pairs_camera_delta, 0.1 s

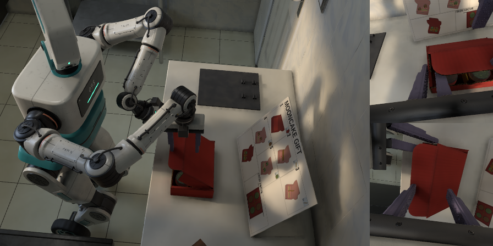R -1 86 1298, 1 61 79, 100 5 -5, 76. L -8 41 1417, 75 45 49, -7 78 -62, 16. Base. Camera 1256, 4 -61 -79

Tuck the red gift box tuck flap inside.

R: position x=+0 y=+0 z=+0 rotation rx=+0.0 ry=+0.1 rz=+0.0 grip=-1 | L: position x=-15 y=-12 z=-7 | base forward=+0 left=+0 turn_left=+0.0
